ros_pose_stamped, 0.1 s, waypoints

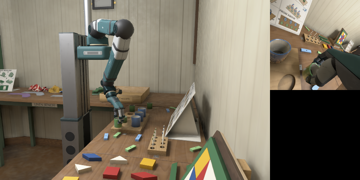R 221 -181 83, 0 -1 -100, 62 -78 0, 37, tips 15 18 124, 22 70 125, 4 70 125. Base. Camera 444 -1296 456, -11 98 -17, 99 11 0
pose: {position: {x: 0.2205, y: -0.1812, z: 0.0831}, orientation: {x: 0.944, y: 0.330, z: -0.003, w: 0.002}}
gripper: {position: 0.0373}
thumb: {thumb_x: 0.0154, thumb_y: 0.0176, thumb_z: 0.1244}
index: {index_x: 0.0223, index_y: 0.0697, index_z: 0.1254}
middle: {middle_x: 0.0040, middle_y: 0.0701, middle_z: 0.1254}
base: {forward: 0.0000, left: 0.0000, turn_left: 0.000}

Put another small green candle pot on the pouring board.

pose: {position: {x: 0.2185, y: -0.1218, z: 0.0725}, orientation: {x: 0.914, y: 0.406, z: 0.000, w: -0.002}}
gripper: {position: 0.0235}
thumb: {thumb_x: 0.0174, thumb_y: 0.0474, thumb_z: 0.1163}
index: {index_x: 0.0208, index_y: 0.0512, index_z: 0.1201}
middle: {middle_x: 0.0045, middle_y: 0.0582, middle_z: 0.1215}
base: {forward: 0.0011, left: 0.0000, turn_left: 0.000}
